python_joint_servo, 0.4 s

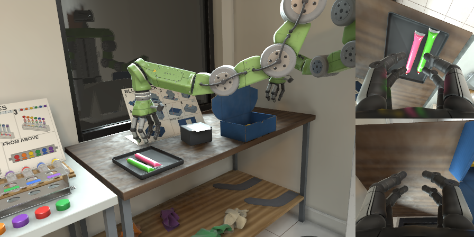R joints 23 -17 78 46 46 -122 -69, 507 -361 136, 16 0 -99, 1 100 0, 31, tips 19 -24 147, 18 23 146, -18 24 147, -18 -23 147. L joints 35 22 37 46 49 -133 -60, 516 500 118, -1 -1 -100, -27 96 0, 35, tips 18 26 146, 18 -26 147, -18 -26 147, -18 26 147. Torso joints 714. Base. Camera -330 1006 426, 76 -60 -24, -63 -78 -7
right.servo_j([0.402, -0.298, 1.361, 0.811, 0.798, -2.132, -1.211])
right.gripper.move(0.031)
right.move_thumb(0.019, -0.024, 0.147)
right.move_index(0.018, 0.023, 0.146)
right.move_middle(-0.018, 0.024, 0.147)
right.move_ring(-0.018, -0.023, 0.147)
left.servo_j([0.608, 0.388, 0.641, 0.798, 0.855, -2.319, -1.048])
left.gripper.move(0.035)
left.move_thumb(0.018, 0.026, 0.146)
left.move_index(0.018, -0.026, 0.147)
left.move_middle(-0.018, -0.026, 0.147)
left.move_ring(-0.018, 0.026, 0.147)
torso.move(0.714)
base.move(0.000, 0.000, 0.000)

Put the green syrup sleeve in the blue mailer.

right.gripper.move(0.032)
right.move_index(0.018, 0.024, 0.147)
right.move_ring(-0.018, -0.024, 0.147)
left.servo_j([0.672, 0.579, 0.456, 0.732, 0.777, -2.198, -1.420])
left.move_thumb(0.018, 0.025, 0.146)
left.move_middle(-0.018, -0.026, 0.146)
left.move_ring(-0.018, 0.027, 0.147)
